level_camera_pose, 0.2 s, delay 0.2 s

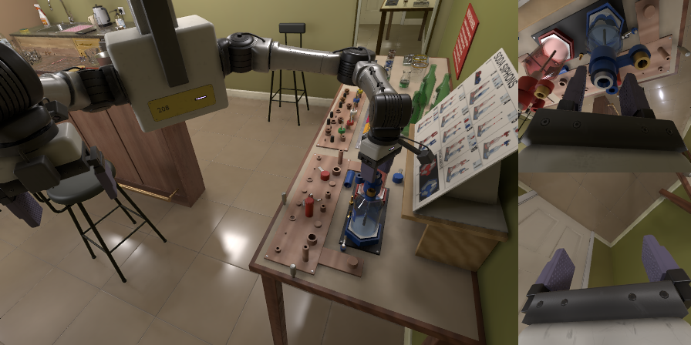R -301 266 287, 0 100 0, 90 0 44, 94. L 252 495 554, 0 100 1, -83 0 -56, 47. Base. Camera 751, -7 65 76, 99 10 0
R425567322500600500590500544094 L563624388500600501417500444047 B500500500

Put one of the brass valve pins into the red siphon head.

L560617399510599501428508431033
